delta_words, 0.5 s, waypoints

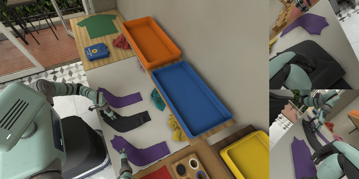R -59 864 36, -3 98 21, -14 -21 97, 40, tips 13 13 104, 17 66 106, 3 65 105. L -174 891 300, -14 98 10, -79 -17 59, 60, tips 13 -3 105, 18 -76 105, 3 -75 105. Base. Camera 1696, 1 86 51, 100 -1 0

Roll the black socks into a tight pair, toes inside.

R right 0 open 1t500500500i500500500m501501501 L left 55 up 2 away 42 open 1t500500500i500500500m500500500 B500500500
